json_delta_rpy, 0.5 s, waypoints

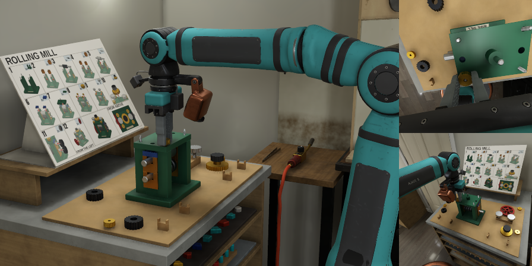R 503 -128 173, 0 0 -100, -5 -100 0, 24. Camera -54 1172 576, 33 -91 -27, -94 -34 0

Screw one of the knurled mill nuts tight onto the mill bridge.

{"arm": {"position": {"x": 0.3, "y": 0.6, "z": 0.5}, "rotation": {"roll": 0.0, "pitch": 0.1, "yaw": 4.4}, "grip": 0.35}}
